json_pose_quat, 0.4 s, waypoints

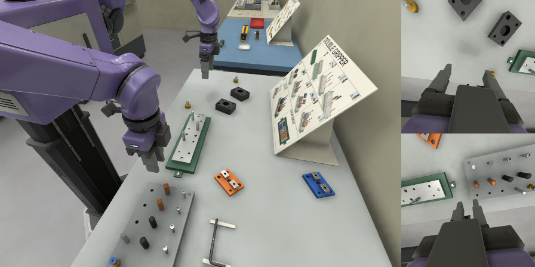R 423 -165 114, 1 1 -100, 3 -100 -1, 23. L 427 343 122, 0 0 -100, 0 -100 0, 76. Base. Camera 606 -409 471, -20 71 -68, 96 27 0
{"right": {"position": [0.423, -0.165, 0.114], "rotation": [0.003, -1.000, -0.017, -0.004], "gripper": 0.023}, "left": {"position": [0.427, 0.343, 0.122], "rotation": [0.001, 1.000, 0.001, 0.002], "gripper": 0.076}, "base": [0.000, 0.000, 0.000]}

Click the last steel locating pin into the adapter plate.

{"right": {"position": [0.417, -0.299, 0.107], "rotation": [-0.001, -1.000, -0.017, -0.001]}, "left": {"rotation": [0.000, 1.000, 0.001, 0.002]}}
